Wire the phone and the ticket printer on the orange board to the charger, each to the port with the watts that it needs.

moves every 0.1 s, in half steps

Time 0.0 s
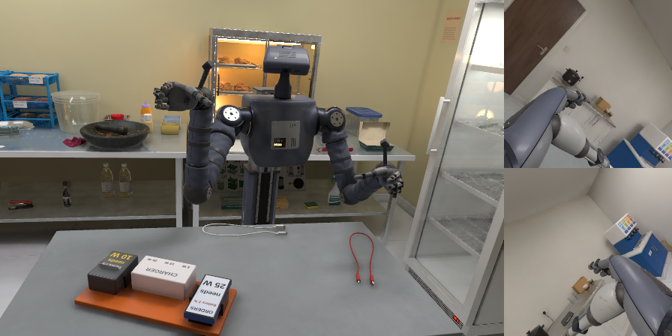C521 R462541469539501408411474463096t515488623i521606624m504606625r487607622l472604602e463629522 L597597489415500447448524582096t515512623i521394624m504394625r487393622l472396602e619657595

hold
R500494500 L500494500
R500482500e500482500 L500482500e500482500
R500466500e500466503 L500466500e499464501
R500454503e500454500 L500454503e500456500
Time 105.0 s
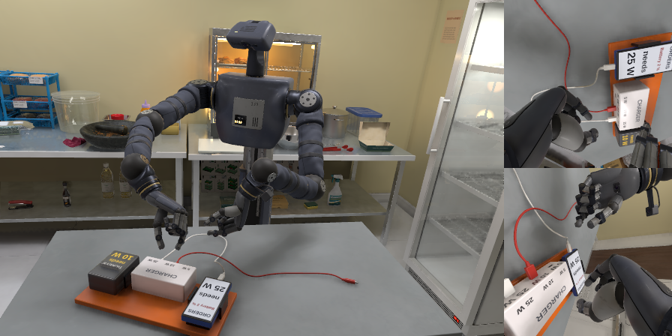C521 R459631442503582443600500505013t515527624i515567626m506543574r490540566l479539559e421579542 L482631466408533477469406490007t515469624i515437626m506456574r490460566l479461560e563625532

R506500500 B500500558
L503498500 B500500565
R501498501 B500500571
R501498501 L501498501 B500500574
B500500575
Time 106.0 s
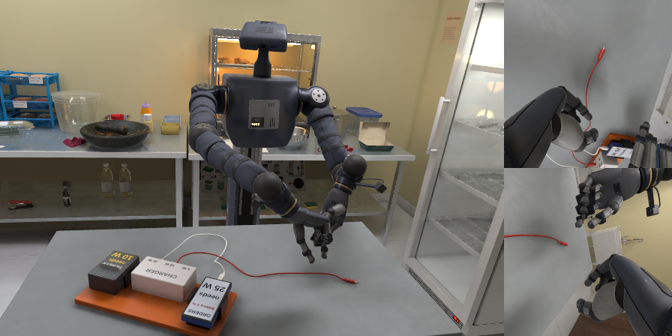C521 R554631440530582452584501554013t515527624i515567626m506543574r490540566l479539559e471579508 L562631472432532435478405476007t515469624i515437626m506456574r490460566l479461560e600625569

R497498500 L497500500 B500500537
R496500499 L496500499 B500500525
R494500497 B501500513
R493500499 L494500497
L496500499
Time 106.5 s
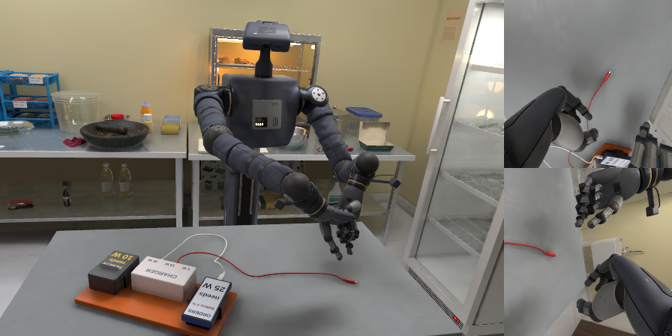C521 R568631444534582454579501561013t515527624i515567626m506543574r490540566l479539559e480579504 L574631476437532429480405474007t515469624i515437626m506456574r490460566l479461560e603625576

hold
hold
hold
hold
hold
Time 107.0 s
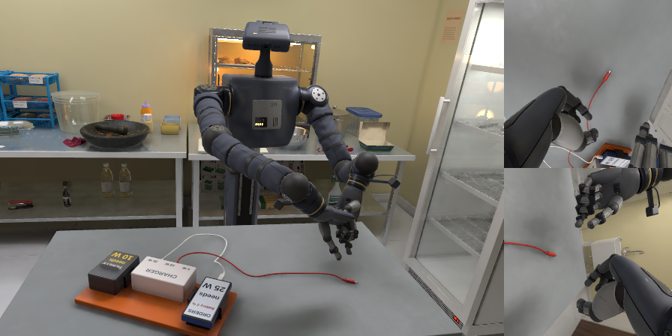C521 R568631444534582454579500561013t515527624i515567626m506543574r490540566l479539559e480579504 L573631476437533429480405474007t515469624i515437626m506456574r490460566l479461560e603625576

hold
Rt500495501i500506501
Rt500483502i500519501
Rt500470501i500529500
Rt500469498i500528498
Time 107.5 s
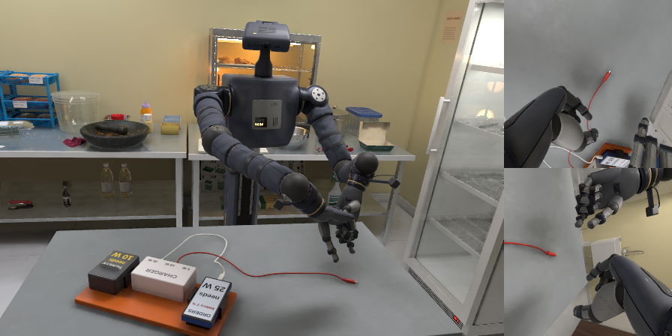C521 R568631444534582454579500561041t515509627i515587627m506543574r490540566l479539559e480579504 L573631476437533429480405474007t515469624i515437626m506456574r490460566l479461560e603625576

Rt500479496i500519496
hold
hold
hold
hold
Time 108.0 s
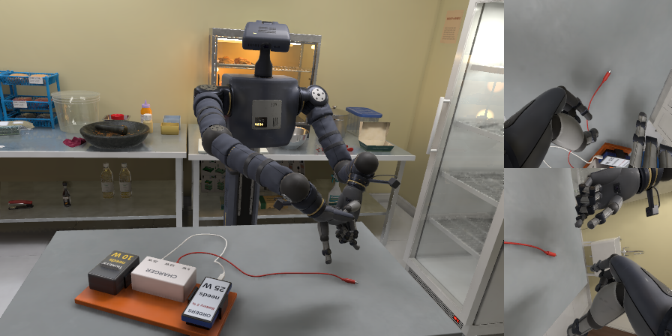C521 R568631444534582454579500561071t515488623i515604624m506543574r490540566l479539559e480579504 L573631476437533429480405474007t515469624i515437626m506456574r490460566l479461560e603625576

R500504503507510490500t500513501i500492501 L503500497494512495500
R500506506512520478500t500516500i500488501 L507498493487526488500
R500510508520532467500t500515495i500489500 L511498488478540482500
R503514511528540461500t500512488i500494497 L514496485472550477500
R505518515534544458500t501512485i500491488 L516492482469554474500
